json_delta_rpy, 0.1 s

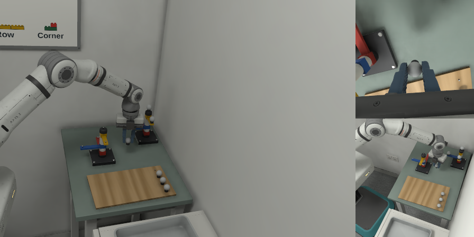R 582 398 101, 0 -1 -100, 100 -1 0, 23. Camera 438 -899 968, 23 84 -49, 97 -18 14

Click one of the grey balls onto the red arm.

{"arm": {"position": {"x": -19.7, "y": 16.5, "z": 0.9}, "grip": 0.00}}
